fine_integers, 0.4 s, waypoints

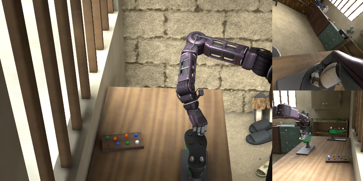R 416 -165 166, -1 0 -100, 7 100 0, 3, tips 12 27 105, 14 49 105, 6 36 59, -8 34 53, -17 33 48. Base. Camera 1427 904 1451, -44 -68 -59, -83 56 -3
41558,-16479,16586,-1162,-31331,-72,295,1205,2723,10459,1409,4917,10543,550,3639,5893,-848,3359,5281,-1749,3283,4751,0,0,0

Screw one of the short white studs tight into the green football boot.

41434,-16448,16562,-10048,-29686,-17,0,1615,5791,8983,1827,2237,9059,552,3647,5481,-848,3359,5081,-1729,3285,4483,6,6,1
